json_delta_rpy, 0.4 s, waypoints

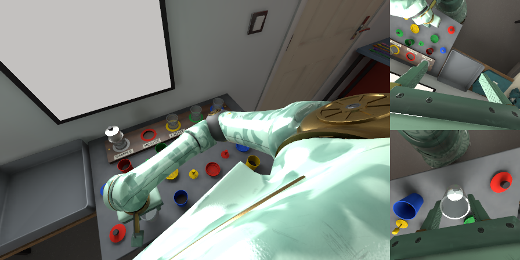R 274 -11 61, 1 0 -100, 25 97 0, 53. L 385 148 470, 0 0 -100, 0 100 0, 110. Base. Head -41 52. Camera 92 -49 631, 46 -41 -79, -66 -75 0

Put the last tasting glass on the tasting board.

{"right": {"position": {"x": 131.3, "y": -74.7, "z": 50.4}, "rotation": {"roll": 0.1, "pitch": -0.1, "yaw": 0.0}, "grip": 0.41}, "left": {"position": {"x": 0.1, "y": -0.2, "z": 0.0}}, "base": {"forward": -0.1, "left": 0.0, "turn_left": 0.0}, "head": {"pan": 0.2, "tilt": 0.0}}
